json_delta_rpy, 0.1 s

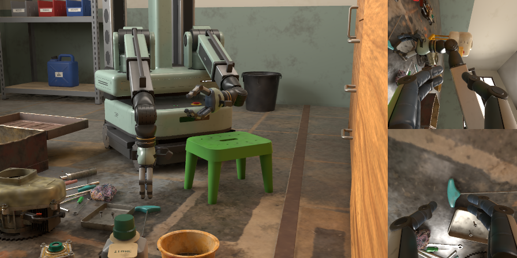R 636 -359 74, 0 0 -100, 90 -44 0, 58, tips 0 -38 145, 12 37 147, -12 37 147. L 547 -156 327, 26 -97 0, 0 0 100, 35, tips 0 27 146, 12 -26 146, -12 -26 146. Camera 1989 -900 585, -87 45 -21, 46 89 0

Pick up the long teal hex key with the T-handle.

{"right": {"position": {"x": -0.1, "y": 0.0, "z": -3.0}}}
